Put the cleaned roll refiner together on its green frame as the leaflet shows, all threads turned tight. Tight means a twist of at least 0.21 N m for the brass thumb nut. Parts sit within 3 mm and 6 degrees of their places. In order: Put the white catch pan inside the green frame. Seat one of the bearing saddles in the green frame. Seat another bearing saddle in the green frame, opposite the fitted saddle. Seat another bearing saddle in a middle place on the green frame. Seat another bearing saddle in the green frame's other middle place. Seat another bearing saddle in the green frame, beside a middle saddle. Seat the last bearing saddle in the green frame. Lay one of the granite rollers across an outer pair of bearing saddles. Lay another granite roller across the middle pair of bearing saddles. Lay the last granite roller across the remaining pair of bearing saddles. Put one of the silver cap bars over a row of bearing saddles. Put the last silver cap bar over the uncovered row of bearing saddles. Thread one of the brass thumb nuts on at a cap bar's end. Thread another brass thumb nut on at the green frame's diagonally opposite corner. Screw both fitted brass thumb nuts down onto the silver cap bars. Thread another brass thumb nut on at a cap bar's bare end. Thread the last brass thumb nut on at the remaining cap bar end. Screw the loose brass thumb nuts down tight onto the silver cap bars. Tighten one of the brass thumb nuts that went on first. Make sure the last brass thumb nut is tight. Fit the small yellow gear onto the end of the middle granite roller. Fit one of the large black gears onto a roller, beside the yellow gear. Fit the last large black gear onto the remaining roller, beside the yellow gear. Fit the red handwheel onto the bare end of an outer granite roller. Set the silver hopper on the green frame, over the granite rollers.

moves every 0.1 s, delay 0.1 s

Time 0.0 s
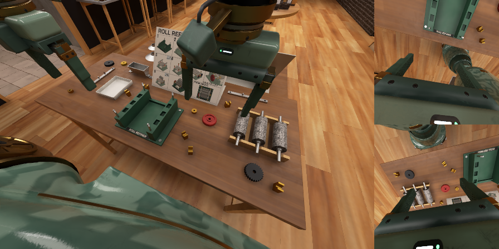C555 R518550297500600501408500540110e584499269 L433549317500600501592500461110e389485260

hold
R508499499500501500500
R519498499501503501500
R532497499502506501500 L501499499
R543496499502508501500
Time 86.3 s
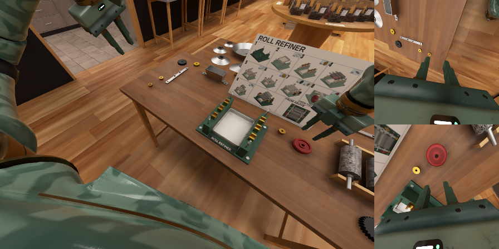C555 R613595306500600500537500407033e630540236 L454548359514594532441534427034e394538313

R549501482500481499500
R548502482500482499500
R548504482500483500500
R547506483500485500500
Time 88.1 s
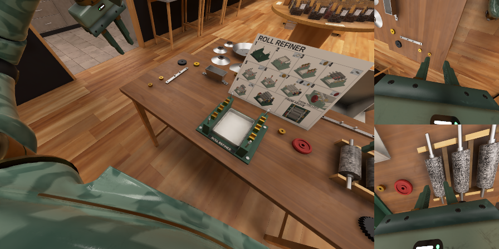C555 R658602290500600500578500438041e634540222 L454548359514594532441534427034e394538313

R500538499
R500532500
R499523500
R499512499
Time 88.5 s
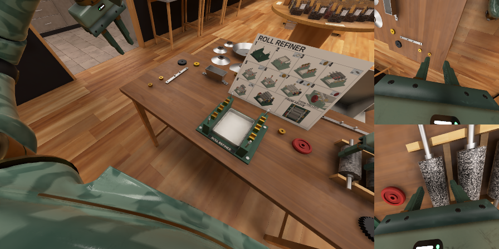C555 R658618290500600500578500438065e633547223 L454548359514594532441534427034e394538313

R500503499
hold
hold
R500499499500501500460
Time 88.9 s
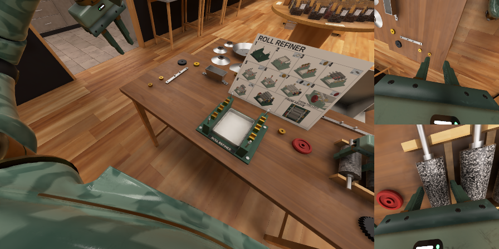C555 R658621290501600500578500438065e633548223 L454548359514594532441534427034e394538313

R500499499500501500460
R500499500500500500460
R500500500500500500490
R500498500500500500490
R500492500500500500490
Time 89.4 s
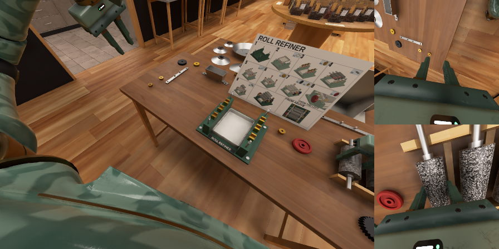C555 R658621290501600500578500437049e633548223 L454548359514594532441534427034e394538313

R500483500
R499474500
R499469500
R499478500
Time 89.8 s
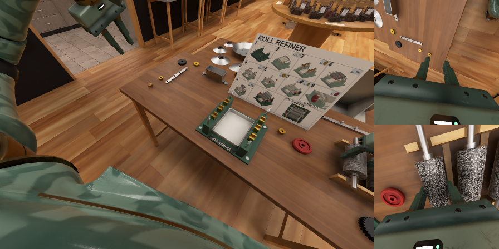C555 R657616289500600500578500437050e633546222 L454548358514594532441534427034e394538313

R499490500
hold
R500496500
R498494500500499500500
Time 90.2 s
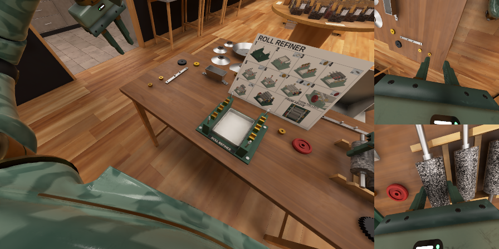C555 R657611289501600500578500437050e634544222 L454548359514594532441534427034e394538313

R492486504500496500500
R484477508500493500500
R477467512500489500500
R471460516500486500500
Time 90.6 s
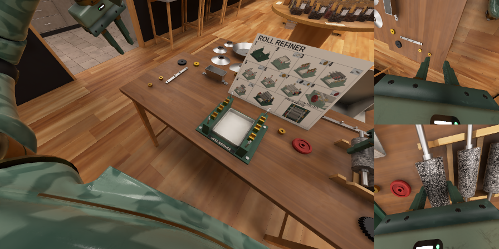C555 R653605292500600500582500443050e634540223 L454548359514594532441534427034e394538313

R466458519500482500500
R463461520500480500500
R460467522500479500500
R456474524500477501500
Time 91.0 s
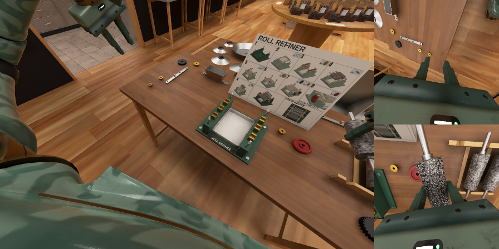C555 R640591299501600500593499464050e633535227 L454548359514594532441534427034e394538313

R453483525500476501500
R452490526501476500500
R451494526501476500500
R451495526500476501500
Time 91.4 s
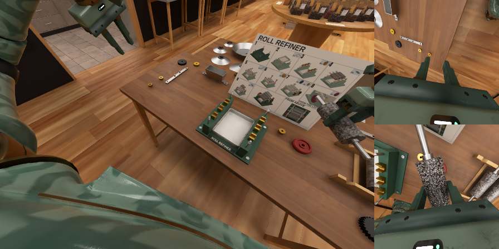C555 R621584310500600500600500500050e628531238 L454548359514594532441534427034e394538313

R451496526500476500500
R451497526500476500500
R451497526500476500500
R452498526501477501500
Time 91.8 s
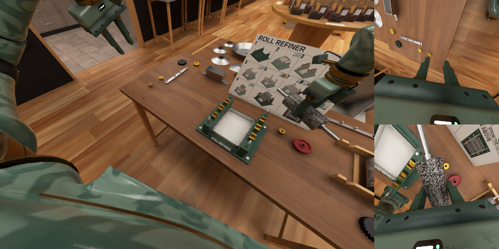C555 R599584322500600499593500536050e619529253 L454548358514594532441534427034e394538313

R453502525501479501500
R453508525500480500500
R456514524500482500500
R460518521501485500500
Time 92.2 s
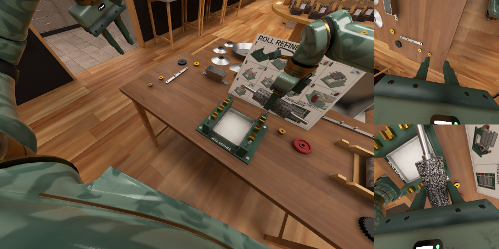C555 R578586334500600499576500565050e606530267 L454548359514594532441534427034e394538313

R471518515501490500500
R482515509501494500500
R492508504501497500500
R499503501
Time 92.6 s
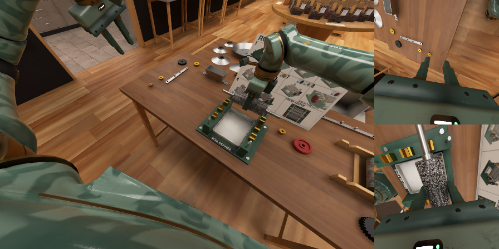C555 R565595341500600500564500577050e594535275 L454549358514594532441534427034e394538313

R501499499
R500498499
hold
hold
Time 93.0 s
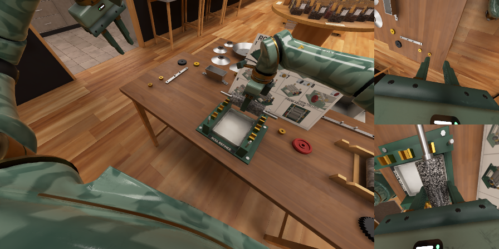C555 R564597342500600500563500578050e593536276 L454548359514594532441534427034e394538313

hold
R500498498
R501500498
R501501499500501501500
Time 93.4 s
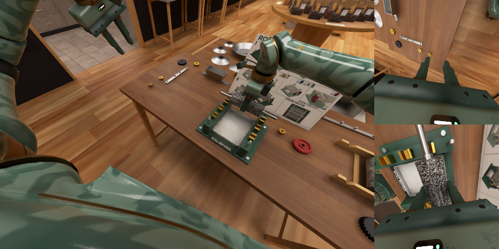C555 R565597342500600500563500578050e594536276 L454548359514594532441534427034e394538313

R501501499
R500503499
R499506499
R499508499
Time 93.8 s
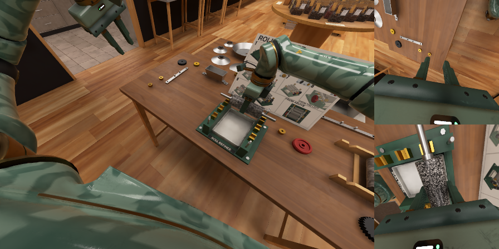C555 R565600342499600500564500577050e594538276 L454548359514594532441534427034e394538313

R500509499
R500509499
R500507499
R500502499
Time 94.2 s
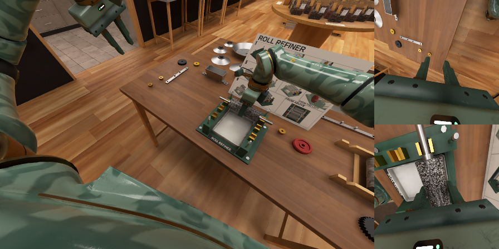C555 R565606342500600500564500577050e593541276 L454548358514594532441534427034e394538313

hold
R499498499
hold
R499501499500500500510
R499501499500500500505
hold
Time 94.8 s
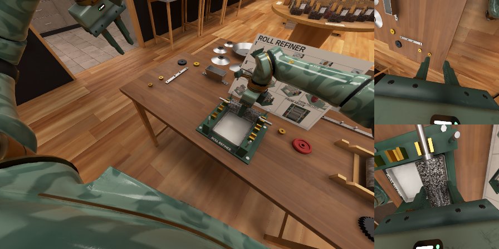C555 R565606342500600500564500577051e593542276 L454548359514594532441534427034e394538313

hold
R501498499
R501493499
R500487499
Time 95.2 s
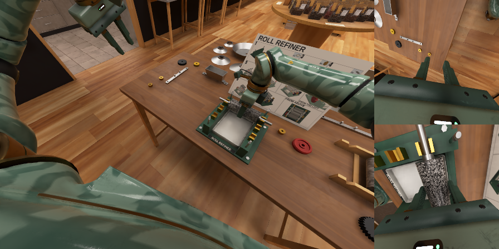C555 R565606342500600500564500577055e594541276 L454549359514594532441534427034e394538313

R502482497
R508478493500502500500
R519479483500506500500
R530482472500509500500
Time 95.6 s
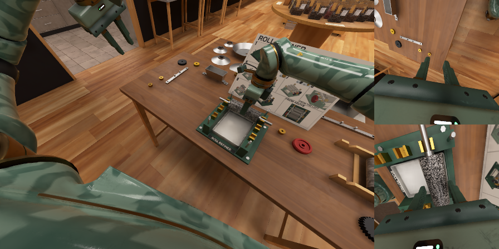C555 R567599340500600500565500576055e596537274 L454549359514594532441534427034e394538313

R536483465500512500500
R538483463499514500500
R539486462499515500500
R540488462499516500500
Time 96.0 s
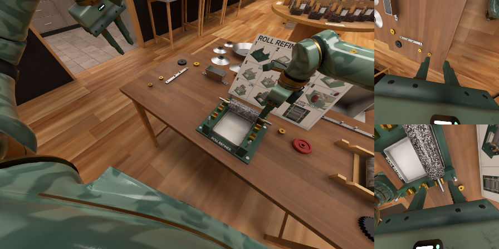C555 R581592327500600501577500564055e613532262 L454548359514594532441534427034e394538313

R540492461499517500500
R540495461499517500500
R541497461499518500500
R541499462499519499500
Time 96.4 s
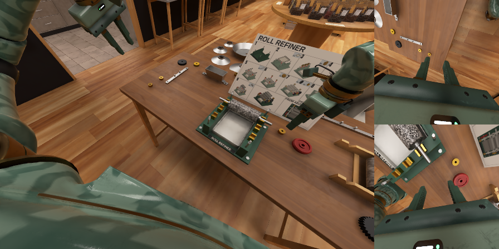C555 R598588310500600501590500543055e626531243 L454548359514594532441534427034e394538313

R542500463499519499500
R544500465499519500500
R546500469499520500500
R548500472499520500500
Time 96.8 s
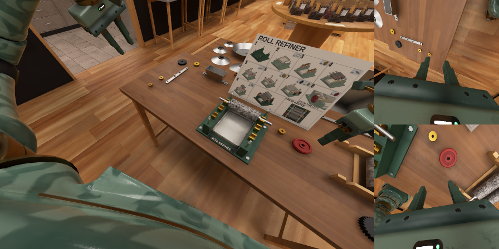C555 R617588294500600501599500516055e634532224 L454548359514594532441534427034e394538313

R550499476499519500500
R551499479499519499500
R551500481500519499500
R551500481500518499500
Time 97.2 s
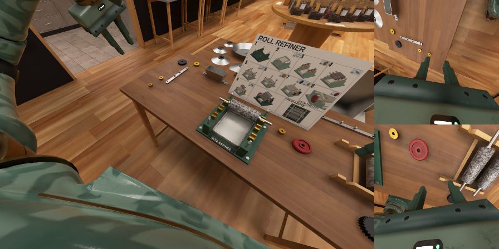C555 R638588284499600500599500486055e635533211 L454548359514594532441534427034e394538313

R552501481500517499500
R552503481499517499500
R551508482499516499500
R549513482500514499500
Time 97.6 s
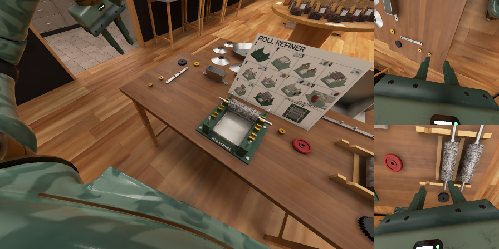C555 R661588275499600500591500460055e636534208 L454548359514594532441534427034e394538313

R546517482500513499500
R543520484500512499500
R533519488500509499500
R522515492500506499500
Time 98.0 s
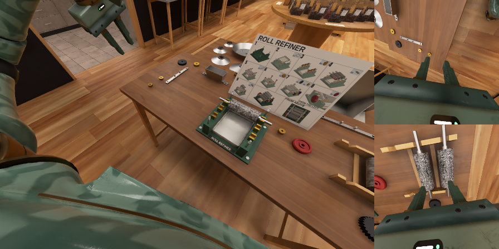C555 R682596267499600500581501442055e636537212 L454548359514594532441534427034e394538313

R513508495
R507503498500501499500
R503501500
hold
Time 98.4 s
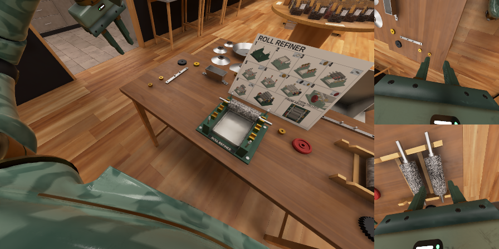C555 R689600264500600500578500437055e635539216 L454548359514594532441534427034e394538313

hold
hold
hold
R499512498500500500511
R498526498501500500500
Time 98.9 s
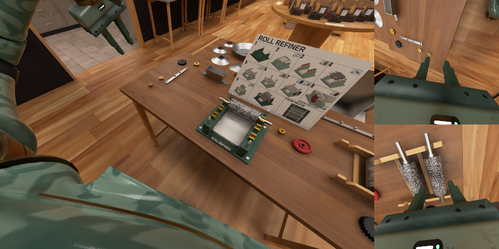C555 R689601265500600500578500437055e635540217 L454548359514594532441534427034e394538313

R499535499
R500537499
R500532499
R499523500
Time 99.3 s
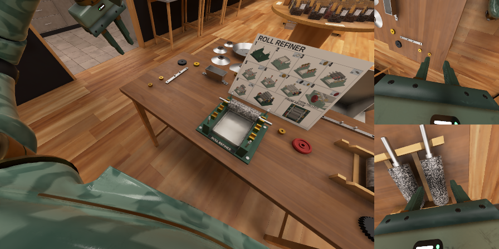C555 R688614264500600500578500437066e635545218 L454548359514594532441534427034e394538313

R499511500
hold
hold
R500500500500500499460
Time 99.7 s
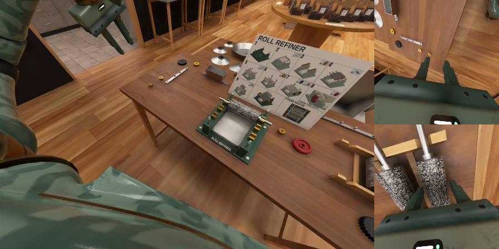C555 R688621264500600500578500437066e634549219 L454548359514594532441534427034e394538313

R500500500500500500460
R500499499500500500460
R500499499500500500490
R500498500500500500490
R500491500500500500490
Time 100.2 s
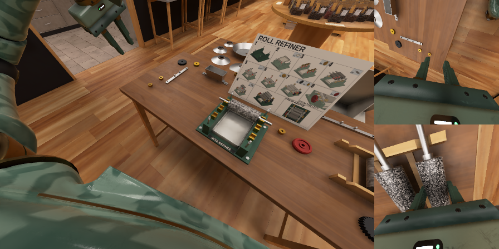C555 R688621264500600500578500437050e634549219 L454548359514594532441534427034e394538313

R500483500
R499474499
R499468500
R499477500
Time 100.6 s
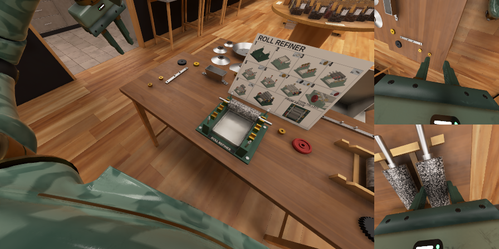C555 R688612264500600500578500437050e635544216 L454548359514594532441534427034e394538313

hold
hold
hold
hold
